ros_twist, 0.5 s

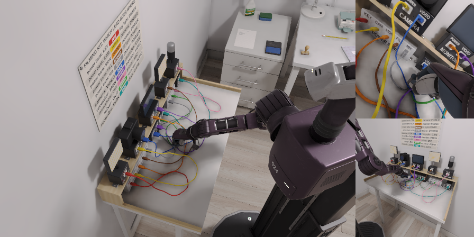R 267 -468 815, 16 -3 -99, 71 -69 14, 0, tips 29 55 85, 17 35 54, 5 34 54, -8 31 50, -19 31 46. Base. Camera 556 296 2048, -22 -58 -78, -93 36 0

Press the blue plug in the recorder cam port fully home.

twist: {linear: {x: 0.059, y: -0.056, z: -0.057}, angular: {x: 0.03, y: -0.02, z: -0.12}}
gripper: {position: 0.000}
thumb: {thumb_x: 0.000, thumb_y: 0.000, thumb_z: 0.000}
index: {index_x: 0.000, index_y: 0.000, index_z: 0.000}
middle: {middle_x: 0.000, middle_y: 0.000, middle_z: 0.000}
ring: {ring_x: 0.000, ring_y: 0.000, ring_z: 0.000}
little: {little_x: 0.000, little_y: 0.000, little_z: 0.000}
cmd_vel: {linear: {x: 0.000, y: 0.000}, angular: {z: 0.000}}
